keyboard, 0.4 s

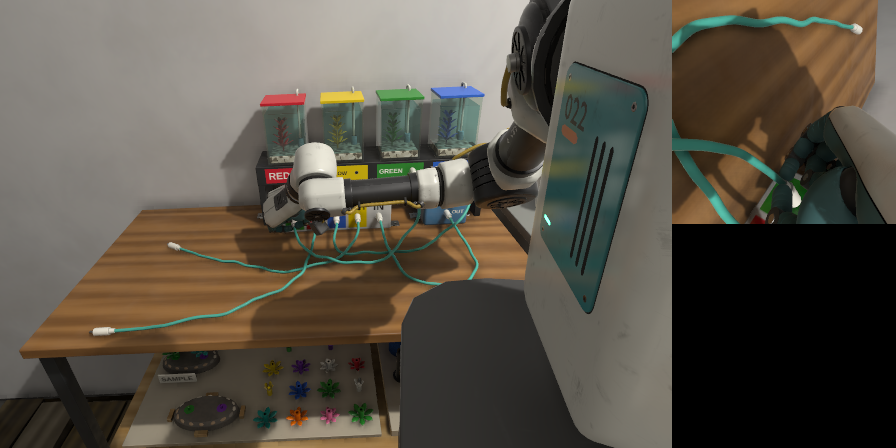R -110 439 795, 18 75 64, -97 25 -2, 0, tips 17 35 106, 19 54 108, 7 44 70, -10 40 62, -21 40 56. Base. Camera 466, -2 48 88, 100 4 0

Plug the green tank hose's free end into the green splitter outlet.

> r1 w6 thumb 0 2 -1 index 1 -3 -2 middle 0 0 -3 ring 0 0 -3 little -1 1 -2
